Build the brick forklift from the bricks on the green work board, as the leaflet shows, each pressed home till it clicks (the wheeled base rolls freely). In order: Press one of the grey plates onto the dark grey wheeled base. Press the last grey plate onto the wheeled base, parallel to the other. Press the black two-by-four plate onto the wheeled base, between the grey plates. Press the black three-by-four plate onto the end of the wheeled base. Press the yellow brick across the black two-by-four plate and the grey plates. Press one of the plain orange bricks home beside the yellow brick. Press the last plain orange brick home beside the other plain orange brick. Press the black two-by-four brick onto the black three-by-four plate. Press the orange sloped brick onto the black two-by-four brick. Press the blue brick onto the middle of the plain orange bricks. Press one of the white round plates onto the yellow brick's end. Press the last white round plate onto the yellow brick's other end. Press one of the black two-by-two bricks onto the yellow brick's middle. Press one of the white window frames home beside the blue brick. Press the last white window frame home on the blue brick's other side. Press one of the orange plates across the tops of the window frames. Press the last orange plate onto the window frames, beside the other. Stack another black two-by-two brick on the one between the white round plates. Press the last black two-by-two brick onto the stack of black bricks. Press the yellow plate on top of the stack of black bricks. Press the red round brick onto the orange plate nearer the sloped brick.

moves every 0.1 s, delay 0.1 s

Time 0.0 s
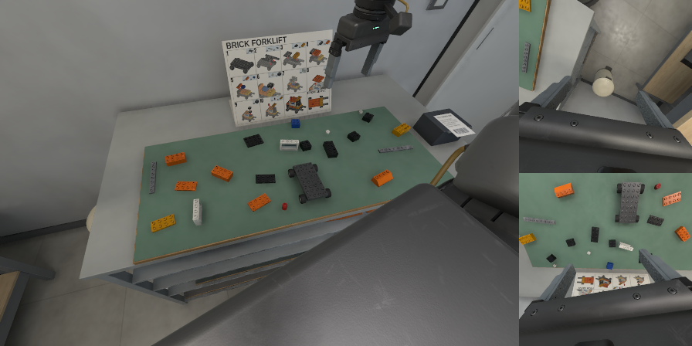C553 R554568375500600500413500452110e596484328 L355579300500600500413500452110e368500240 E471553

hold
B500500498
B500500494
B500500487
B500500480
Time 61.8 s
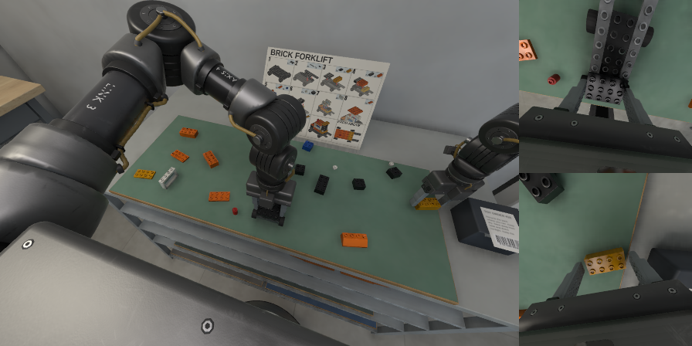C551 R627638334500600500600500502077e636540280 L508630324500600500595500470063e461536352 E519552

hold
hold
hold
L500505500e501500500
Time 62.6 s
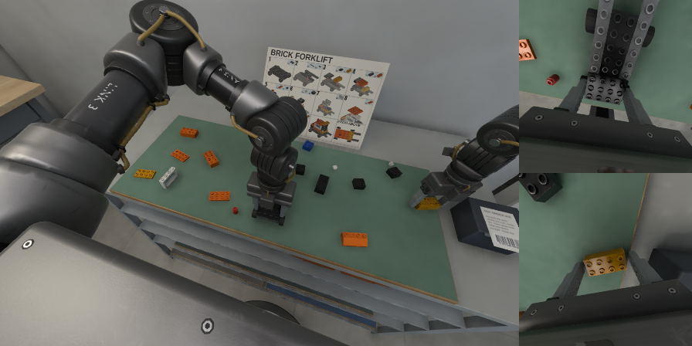C551 R628638334500600500600500502077e636540281 L509631324499600500595501470063e462536352 E519552

hold
hold
hold
R500500502500500501460 L500506500
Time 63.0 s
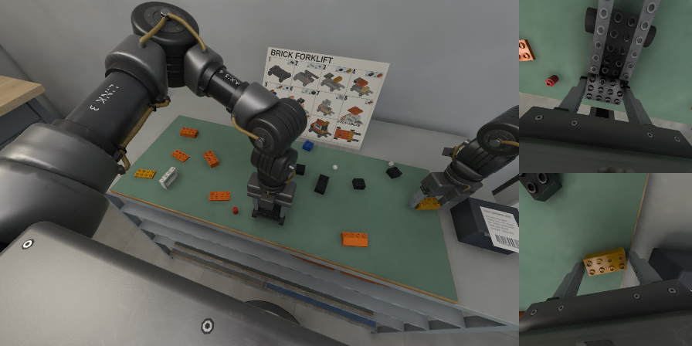C551 R628638334500600500600500502077e636540281 L509631324499600500595501470063e462536352 E519552

R500500502500500501460 L500501500500500500500
R501500502500500500460 L500500501
R500500500500500500460 L500500500500500500510
R500500499500500500490 L499500500500500499508
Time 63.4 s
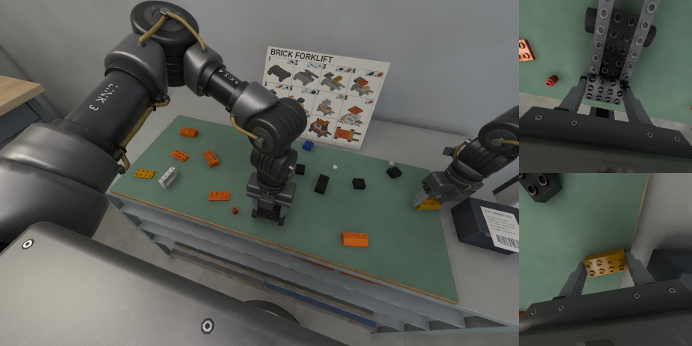C551 R627638334500600500600500502062e636540279 L509631324499600500595501470063e462535351 E519552

R500500499500500500490 L499500499
R500500500500500500490 L500500500500500500500
hold
hold
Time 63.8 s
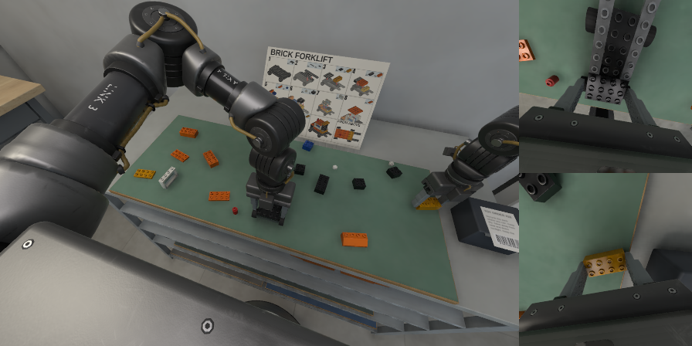C551 R627638334500600500600500502062e636540280 L509631324500600500595500470071e462536352 E519552

hold
hold
hold
hold
R497494501500501500500 L499492500
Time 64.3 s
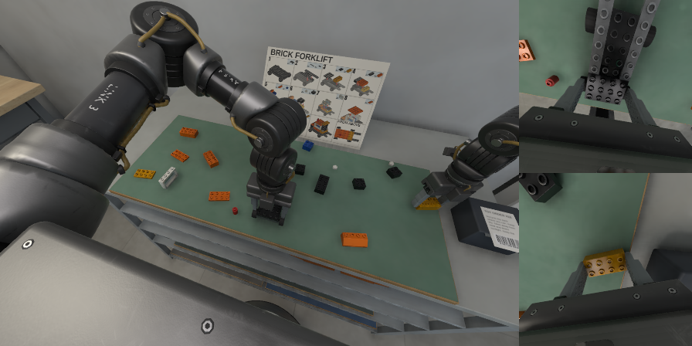C551 R627638334500600500600500502062e636540280 L509631324500600500595500470071e462536352 E519552

R491487501 L497484503
R477483502500502500500 L487480515
R463484503500504500500 L475484528500499500507
R451486505499505499500 L465489540
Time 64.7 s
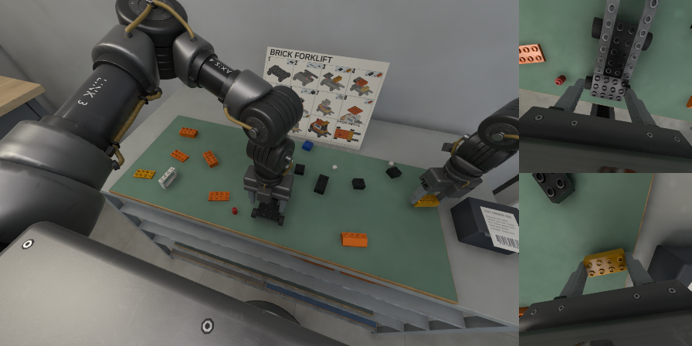C551 R620633334500600501600500499062e634537281 L504625329500600500595500470071e454531353 E519552

R444488507499504500500 L460494545
R442491507500504500500e477493521 L459498547500499500500e447496500
R442492506500504500500 L459499547e452496497
R442492505500505500500 L460498547
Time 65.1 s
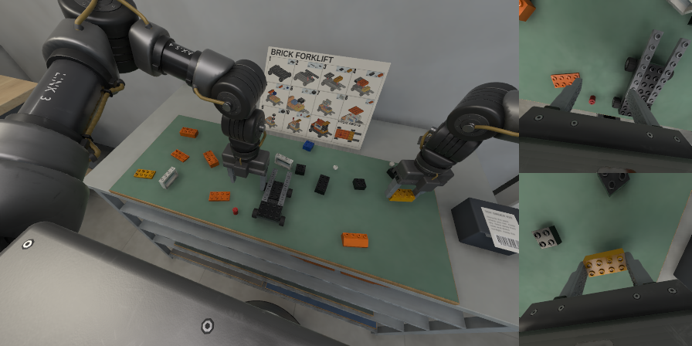C551 R596628337500600500600500492062e626534288 L487623348500600500596500471078e434529352 E519552

R442492505500505500500 L459499547500499500500
R441494506500504501500 L459500547
R441494507500504501500 L459501548
R442494506500504500500 L460500547501499500500
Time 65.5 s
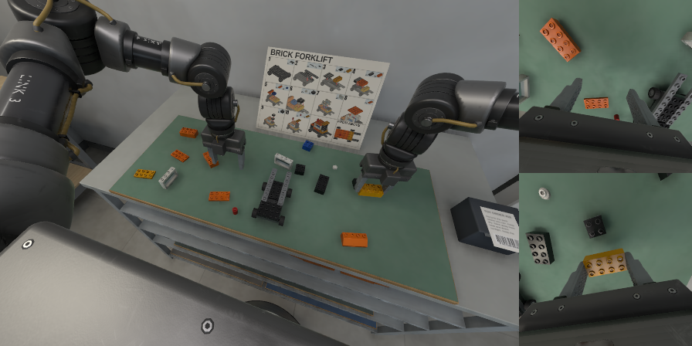C551 R576626339500600500599500487062e615534297 L474623364500600499596500472078e419530350 E519552

R442493506500504500500e457489521 L460499547
R442494505500504500500e453488520 L460499546
R441494506500505500500e452491518 L459500547501499500500
R441496506500505500500 L459501547
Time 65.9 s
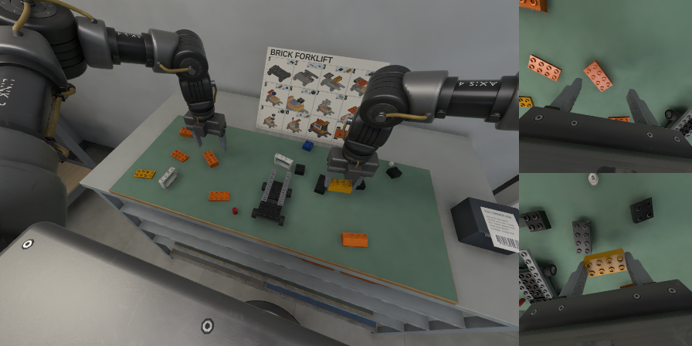C551 R554624341500600500598500481062e597531305 L458623382500600500596499473078e412531348 E519552

R442496506500504501500 L459500548500498501500
R442498506500504501500 L460500547e510503504
R443499506500504501500 L461501547e515504505
R445501505500504500500 L463503545501499500500
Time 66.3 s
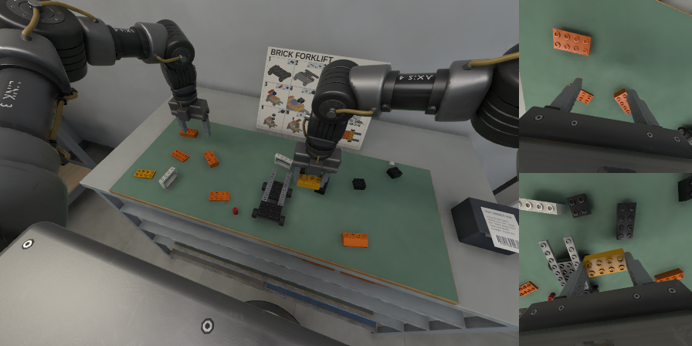C551 R531623343500600500597500475062e578532310 L442624400500600499597500475078e415533349 E519552

R451502504500504500500 L467507540
R463505504501504500500 L476511529e523524509
R476507503 L485513518e519521506
R490506501500502500500 L495509508e509513504
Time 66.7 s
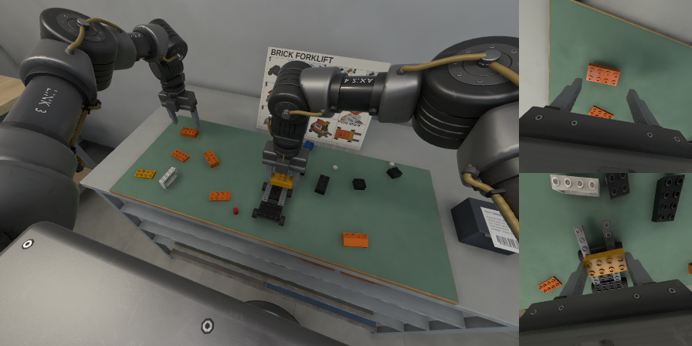C551 R517625345500600500596500471062e564535311 L432627412501600499597499476078e424541352 E519552

L500503503501500501500
hold
hold
hold
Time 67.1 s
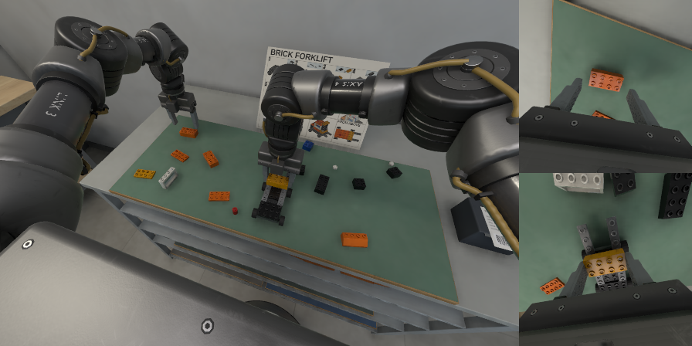C551 R515625345500600500595500470062e562536311 L431628413500600500597500476078e425541353 E519552

R500502500 L500506500
R500504501 L500511500
R500506500 L501518499
R500506500 L501521500e504520502
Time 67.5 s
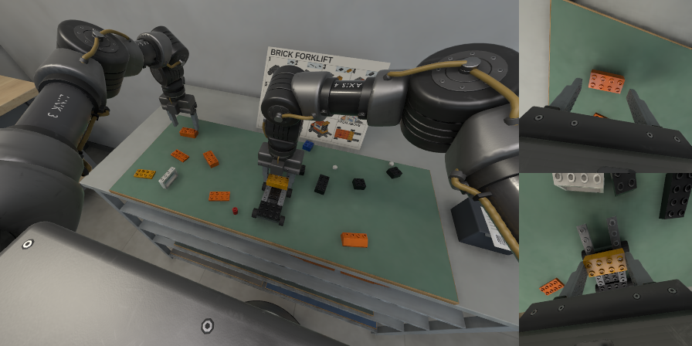C551 R515627345500600500595500470062e562537311 L431633413500600500597500476078e425544353 E519552

L501520500e505519501
L500515500
L500508500
hold
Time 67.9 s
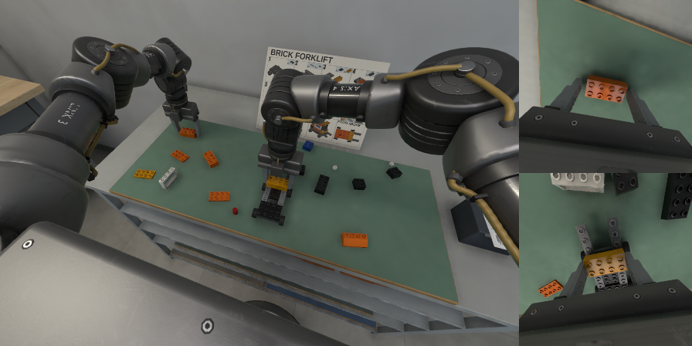C551 R515628345500600500595500470062e562537311 L431638413500600500597500476078e426550353 E519552

L501500500
hold
hold
hold
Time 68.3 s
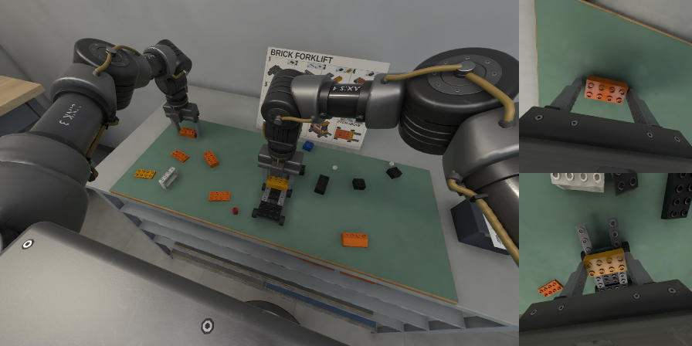C551 R515628345500600500595500470062e562537312 L431638413500600500597500476078e426550353 E519552

hold
hold
R500504500
R500507500
R500511499
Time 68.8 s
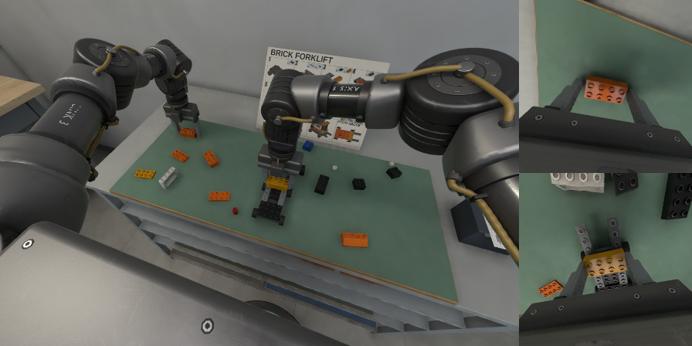C551 R515628345500600500595500470062e562538312 L431638413500600500597500476078e426550354 E519552

R500514499
R500514500499500500500 L500501501
hold
hold
